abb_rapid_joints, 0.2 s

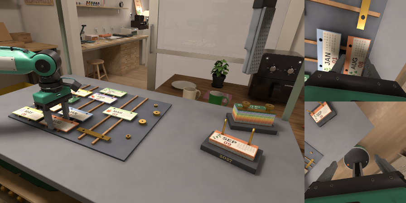R joints 118 27 -90 102 -63 97 -103, 497 -59 334, 0 0 -100, 0 -100 0, 110. L joints 107 114 -117 132 77 -86 -35, 287 517 29, 0 0 -100, -81 -58 0, 57. Torso joints 619. Base. Camera 269 -131 387, 48 76 -43, 86 -51 4
T_ROB_R: MoveAbsJ [117.9,26.9,-90.1,102.0,-62.9,96.9,-103.3], vmax, fine, tool0;
T_ROB_R: g_MoveTo 110.0;
T_ROB_L: MoveAbsJ [107.2,114.2,-117.1,131.9,77.3,-86.3,-34.6], vmax, fine, tool0;
T_ROB_L: g_MoveTo 57.2;
Set_torso [619.1];
Set_base [0.0,0.0,0.0];

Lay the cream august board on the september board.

T_ROB_L: MoveAbsJ [107.2,114.3,-117.1,131.9,77.3,-86.3,-34.7], vmax, fine, tool0;
T_ROB_L: g_MoveTo 46.0;
Set_base [0.1,0.0,0.0];
